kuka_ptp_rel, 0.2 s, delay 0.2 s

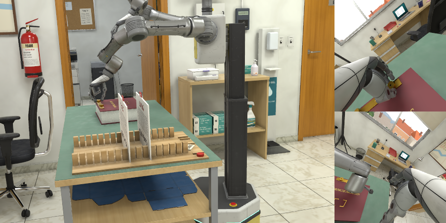R joints 102 32 -61 96 -110 100 -99, 557 76 1283, 0 0 -100, 100 0 0, 104, tips 9 -10 133, 25 112 135, 7 113 135, -11 113 131. L joints 83 50 -99 86 -126 54 -92, 705 207 947, 0 0 -100, -97 -24 0, 22, tips 16 -31 133, 26 -70 135, 6 -69 135, -11 -45 61. Torso joints 822. Base. Camera 210 2231 1333, 5 -97 -23, -100 -4 -3

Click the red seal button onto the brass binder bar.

L: PTP_REL {A1 0.81, A2 0.65, A3 0.18, A4 0.62, A5 0.87, A6 0.46, A7 -0.59}
L: GRIP(34.0)
L: SET_index({index_x 0.0, index_y 0.6, index_z 1.0})
L: SET_middle({middle_x 0.2, middle_y 1.5, middle_z 1.0})
L: SET_ring({ring_x 0.0, ring_y 0.5, ring_z 2.8})
